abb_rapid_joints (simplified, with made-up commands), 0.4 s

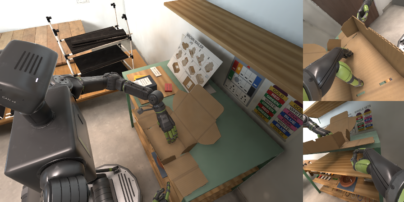R joints -34 31 4 103 129 -36 -54, 312 -212 729, 23 84 -50, 94 -6 33, 0, tips 33 78 95, 29 110 122, 6 40 64, -10 38 59, -22 38 54. L joints 55 31 -67 94 77 -59 -39, 465 29 795, 12 -1 -99, -3 100 -1, 96, tips 16 8 123, 21 -105 124, 4 -107 125, -13 -107 122, -28 -104 102. Torso joints 377. Base. Camera 206 -403 1611, 26 62 -74, 92 -39 -1
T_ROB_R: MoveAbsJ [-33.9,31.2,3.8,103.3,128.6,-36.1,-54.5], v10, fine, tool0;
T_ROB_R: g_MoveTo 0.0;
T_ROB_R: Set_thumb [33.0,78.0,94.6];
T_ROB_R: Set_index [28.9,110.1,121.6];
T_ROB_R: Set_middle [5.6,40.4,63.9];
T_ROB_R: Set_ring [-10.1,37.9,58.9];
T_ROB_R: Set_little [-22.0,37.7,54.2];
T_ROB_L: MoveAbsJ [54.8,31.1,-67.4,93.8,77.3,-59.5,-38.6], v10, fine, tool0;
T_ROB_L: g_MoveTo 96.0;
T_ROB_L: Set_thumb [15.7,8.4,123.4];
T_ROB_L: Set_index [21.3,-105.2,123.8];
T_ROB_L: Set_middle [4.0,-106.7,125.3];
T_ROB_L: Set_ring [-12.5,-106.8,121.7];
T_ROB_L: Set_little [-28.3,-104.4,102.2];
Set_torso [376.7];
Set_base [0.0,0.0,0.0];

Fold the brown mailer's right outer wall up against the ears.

T_ROB_R: MoveAbsJ [-31.6,36.0,1.1,107.5,125.2,-28.6,-46.4], v80, fine, tool0;
T_ROB_R: Set_thumb [32.7,78.2,95.0];
T_ROB_R: Set_middle [5.6,40.4,63.8];
T_ROB_R: Set_ring [-10.2,38.2,59.0];
T_ROB_R: Set_little [-21.8,37.7,54.2];
T_ROB_L: MoveAbsJ [54.8,30.7,-68.3,93.2,76.7,-60.4,-38.4], v20, fine, tool0;
T_ROB_L: g_MoveTo 84.8;
T_ROB_L: Set_thumb [16.4,6.6,123.9];
T_ROB_L: Set_middle [6.5,-99.7,127.2];
T_ROB_L: Set_ring [-12.4,-107.2,121.2];
T_ROB_L: Set_little [-27.8,-104.8,102.2];
Set_base [0.1,-0.1,0.0];
